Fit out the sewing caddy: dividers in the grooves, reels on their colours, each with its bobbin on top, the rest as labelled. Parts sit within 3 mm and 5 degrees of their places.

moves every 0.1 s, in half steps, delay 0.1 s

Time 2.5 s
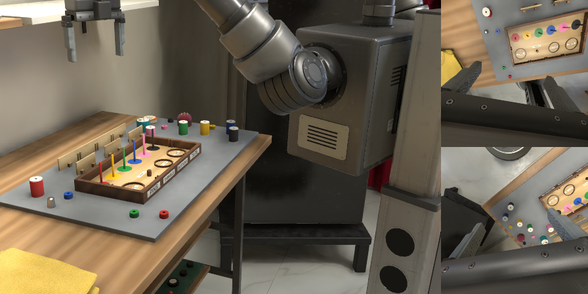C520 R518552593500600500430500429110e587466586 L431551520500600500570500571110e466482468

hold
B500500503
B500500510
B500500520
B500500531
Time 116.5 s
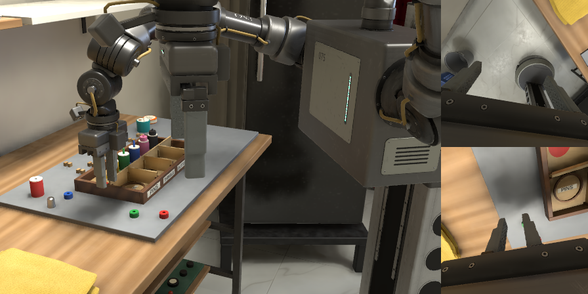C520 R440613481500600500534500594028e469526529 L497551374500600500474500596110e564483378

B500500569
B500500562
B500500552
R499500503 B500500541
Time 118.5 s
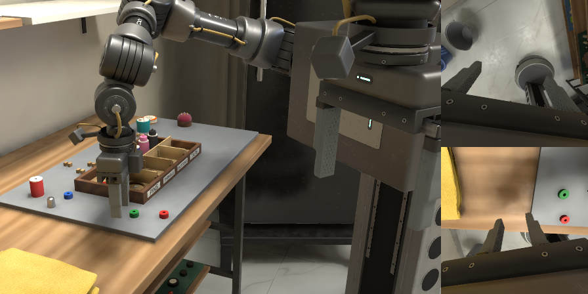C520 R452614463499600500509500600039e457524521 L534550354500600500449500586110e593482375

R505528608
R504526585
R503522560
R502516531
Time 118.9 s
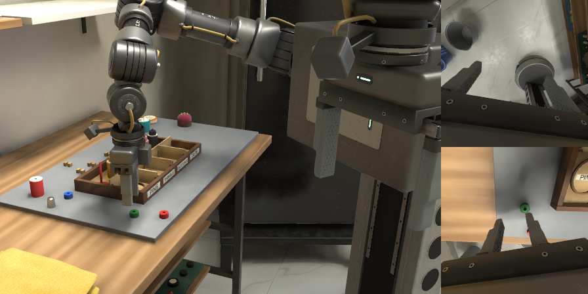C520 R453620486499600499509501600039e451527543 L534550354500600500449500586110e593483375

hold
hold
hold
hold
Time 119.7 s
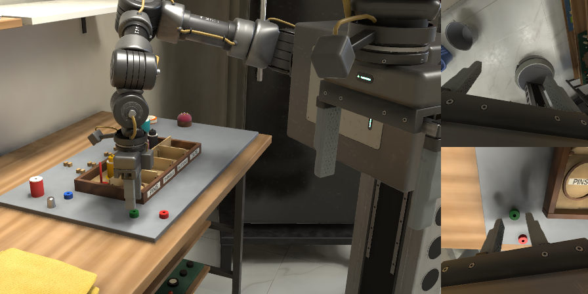C520 R453627489500600500509500600039e450532543 L534550354500600500449500586110e593483375

R500524500
R502510499
hold
R500500500500500500461
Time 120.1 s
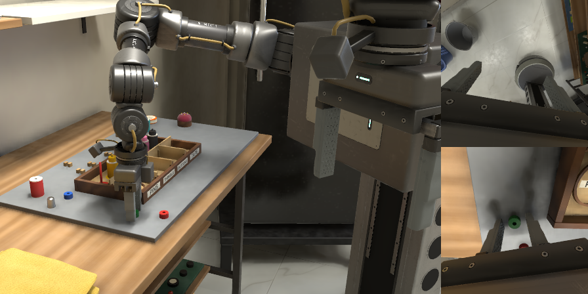C520 R453631489500600500509500600039e449534543 L534550354500600500449500586110e593483375

hold
hold
hold
hold
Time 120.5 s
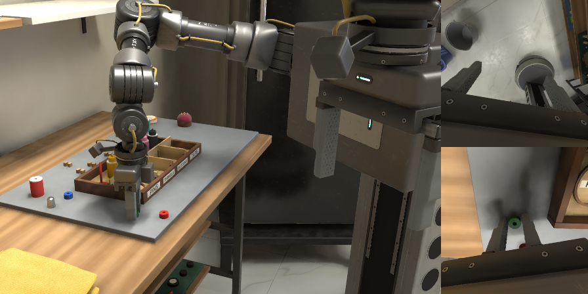C520 R453632489500600500509500600020e449534543 L534551354500600500449500586110e593483375

hold
R501494502
R500476506
R497456516
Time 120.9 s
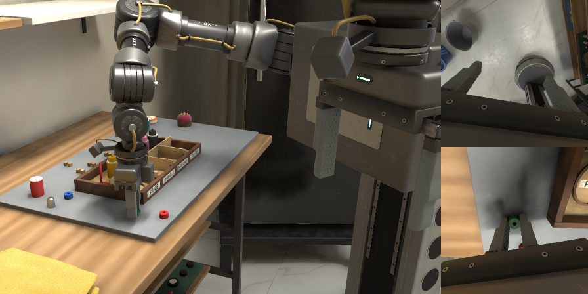C520 R453630489500600500509500600020e450533544 L534551354500600500449500586110e593483375

R488444544e507456551
R479440575
R474448598
R471458609
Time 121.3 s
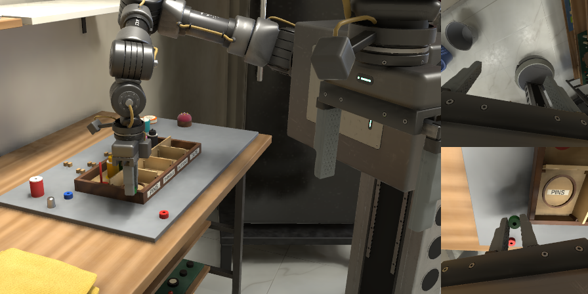C520 R450619499499600500509500600020e451526553 L534551354500600500449500586110e593482375

R470468611
R470472611
R470476611e531496604
R470482611e535500598
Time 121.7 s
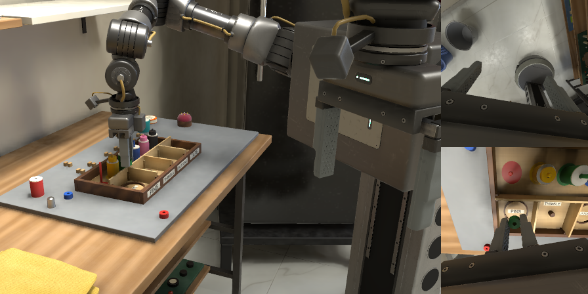C520 R443612525500600500509500600020e456524581 L534551354500600500449500586110e593482375

R468488612e537506591
R472496604
R478504584
R486512558
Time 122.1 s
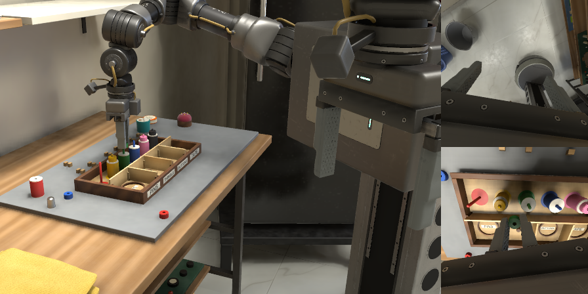C520 R438611544500600499509501600020e462525595 L534550354500600500449500586110e593483375

R491510528
hold
hold
hold
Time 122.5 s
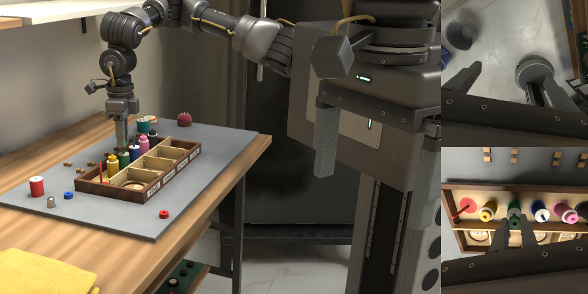C520 R436613549500600500509500600020e464528600 L534551354500600500449500586110e593482375

hold
R500502500
R500504500
R500512500
R500520500
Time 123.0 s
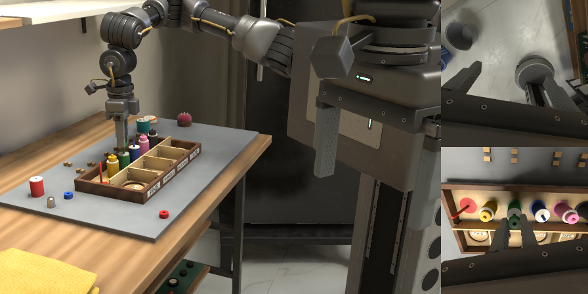C520 R436613549500600500509500600020e464528600 L534550354500600500449500586110e593482375

R500532500
R500536500
R501530502
hold
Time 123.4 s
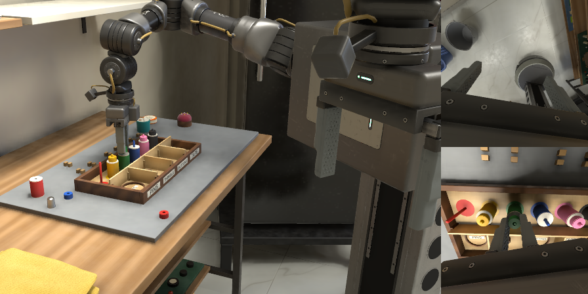C520 R436618549500600500509500600020e463531600 L534550354500600500449500586110e593482375

hold
R499506503
R499502503499500498510
R498500501499500498508
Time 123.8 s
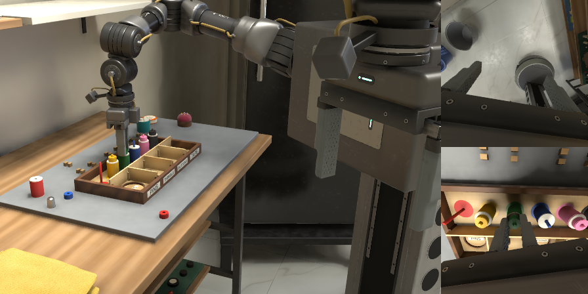C520 R436619549500600500509500600020e463531600 L534551354500600500449500586110e593483375

R498500501500500500500
hold
R502496499
R502478499
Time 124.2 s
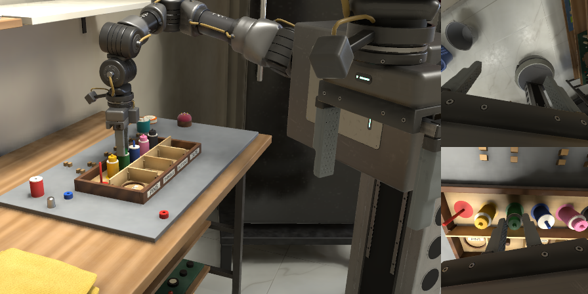C520 R436619549500600500509500600028e463531600 L534550354500600500449500586110e593482375

R500460500
R494452496
R485460488500498500520
R462472469501494502500e485472461
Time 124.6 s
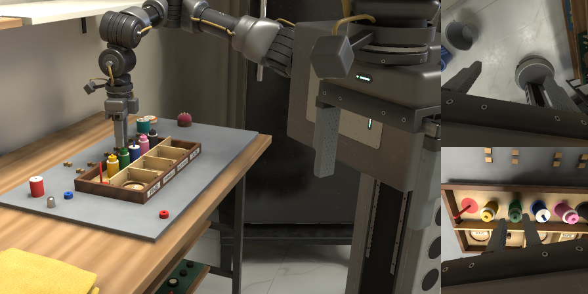C520 R435611549500600500509500600028e464529600 L534550354500600500449500586110e593482375

R441486450499492504500e474472437
R423496435500490506500
R417502431500490506500
R415504430501488508500
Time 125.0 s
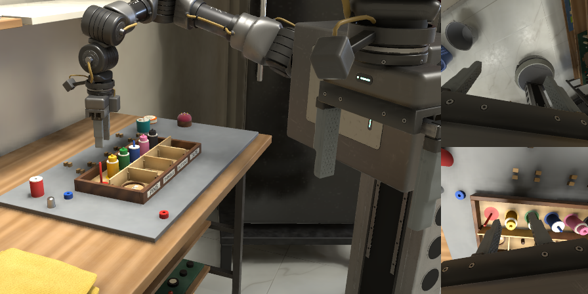C520 R421609536497600500502500600048e457523584 L534551354500600500449500586110e593483375

R415506430499488509500
R414510428499488509500
R417514429500490506500
R417518431501490508500
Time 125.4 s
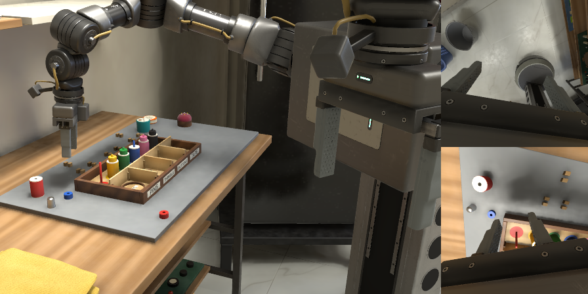C520 R404611522492600499494501600048e452525564 L534550354500600500449500586110e593483375

R424522437501490508500
R442524452500492506500
R462524469499494504500
R481516487
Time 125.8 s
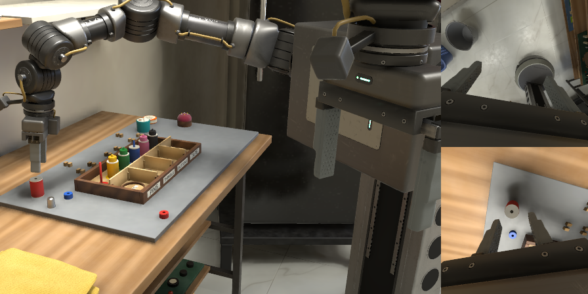C520 R392615512489599499488500599048e450530549 L534551354500600500449500586110e593483375

hold
hold
R500500500
hold
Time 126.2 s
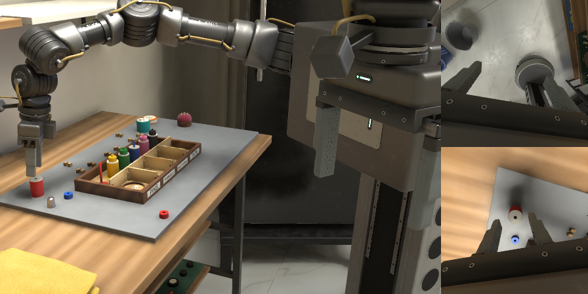C520 R391616511488599498488500599048e450532546 L534550354500600500449500586110e593483375

hold
R501520502
R503540503
R503548503
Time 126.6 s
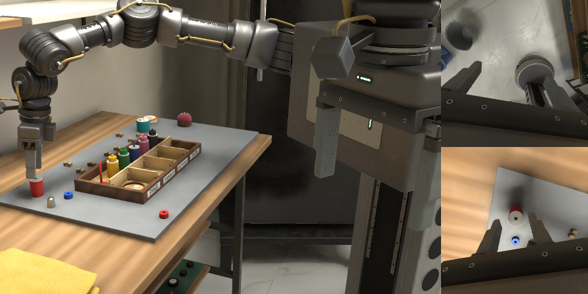C520 R391618511488599499488500599048e449533546 L534550354500600500449500586110e593483375

R500540500
R498522501
R500508500
hold
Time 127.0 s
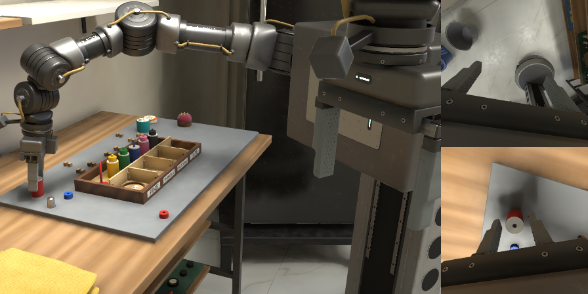C520 R391625512488599498488500599048e449538546 L534551354500600500449500586110e593483375

R502498499500500500460
R500500500500500500460
R500500500500500500460
R500500500500500500469
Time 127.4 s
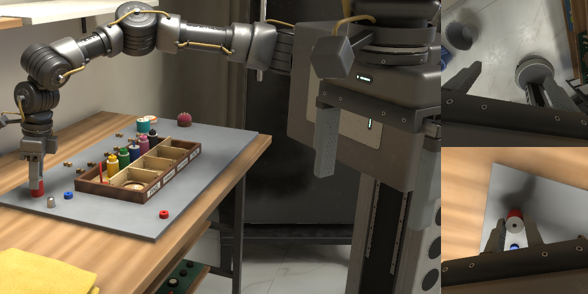C520 R391625512488599498488500599028e449537546 L534550354500600500449500586110e593483375

R503496501
R508478504
R519456506
R545438514
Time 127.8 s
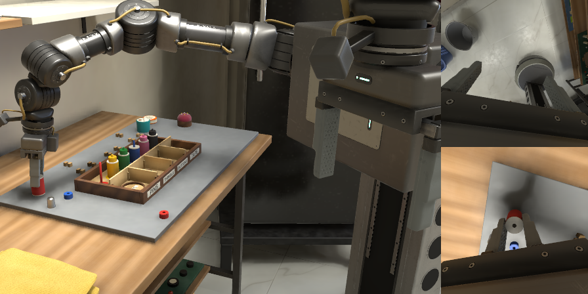C520 R393621512488599498488500599027e449534548 L534551354500600500449500586110e593483375

R571430522
R590434529
R600446534
R603460535
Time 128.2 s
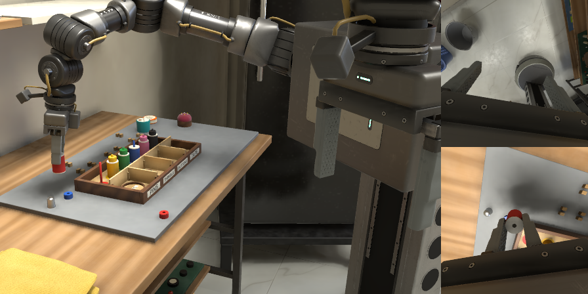C520 R406610516487599498488500599027e451526562 L534550354500600500449500586110e593483375

R600472534e526466571
R580492526e521474550
R557508519
R530512509
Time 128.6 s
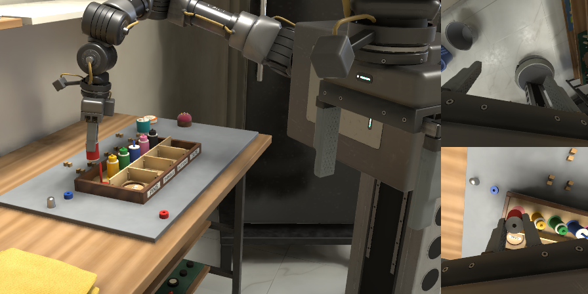C520 R426606523487599498488500599027e456520578 L535550354500600500449500586110e593483375

hold
hold
hold
hold
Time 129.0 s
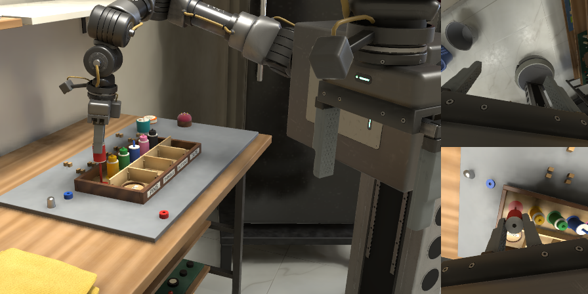C520 R427607523488599498488500599027e456521578 L534551354500600500449500586110e593483375

hold
R500502500
R500504500
R500512500
R500524500
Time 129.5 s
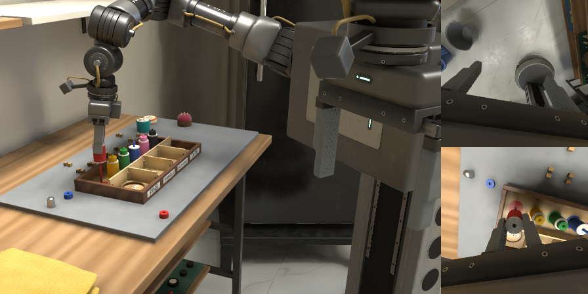C520 R427607523488599498488500599027e456521578 L534550354500600500449500586110e593483375

R501548502
R500568500
R498570501
R500558500
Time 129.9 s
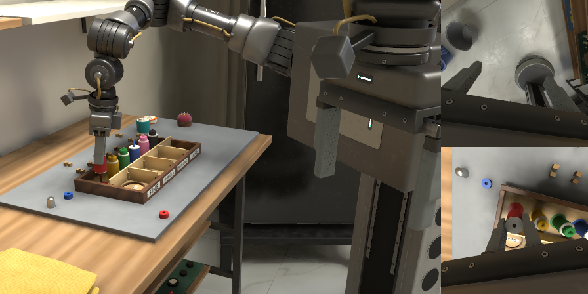C520 R427618523488599499488500599027e454528577 L534550354500600500449500586110e593483375

R501532502
hold
hold
hold
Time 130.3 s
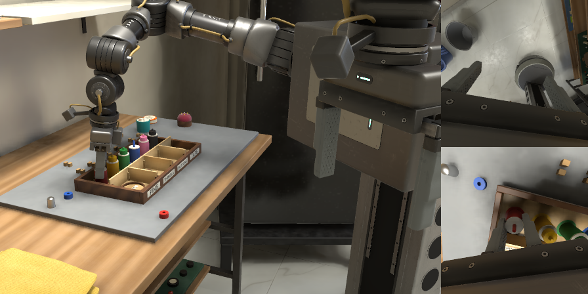C520 R427623523488599498488500599027e453530577 L534550354500600500449500586110e593482375

R500502500
R500502500500500500510
hold
hold
hold
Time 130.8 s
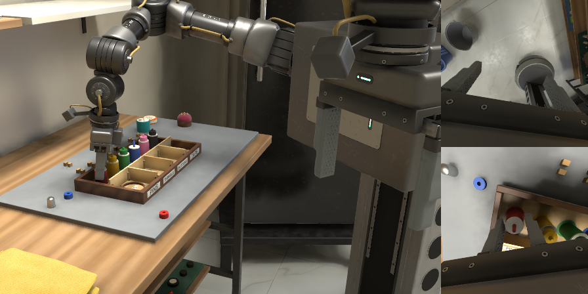C520 R427624523488599498488500599037e453531577 L534551354500600500449500586110e593483375

R500486500
R500462500
R500440500e511460502
R502430499
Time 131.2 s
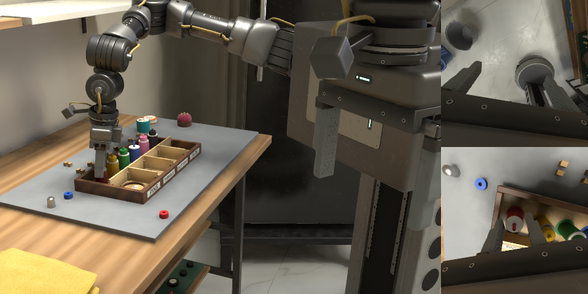C520 R426620523488599498488500599037e454529578 L534551354500600500449500586110e593483375

R490446489501498497500
R467480471502492493500
R445516455502488489500
R430536443504484486500
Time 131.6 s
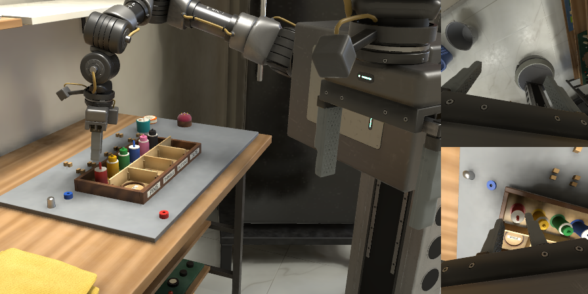C520 R423611520491600498484500599037e453523570 L535550354500600500449500586110e593483375

R435540444502484489500
R454536457501488491500
R473524475501492496500
R489512491
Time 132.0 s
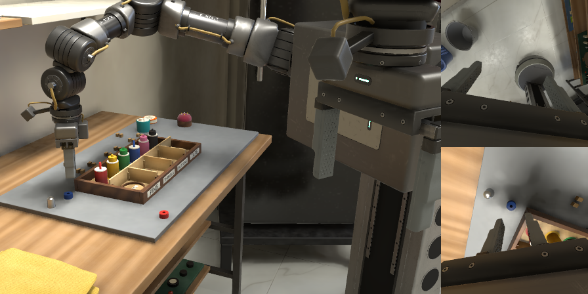C520 R412618510499600500476500597037e450528555 L534551354500600500449500586110e593483375

hold
hold
hold
R500526500
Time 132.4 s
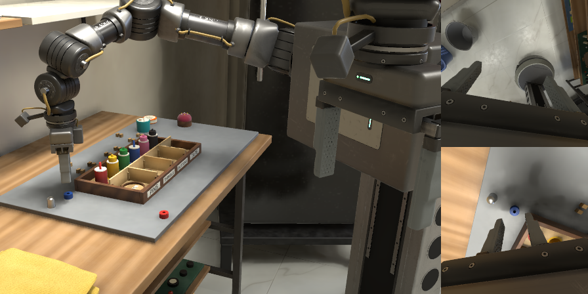C520 R410619509500600500474500597037e450529553 L534550354500600500449500586110e593483375

R500552500499500498500
R501562502
R498552501500500500500e493540498
R500532500e496528499
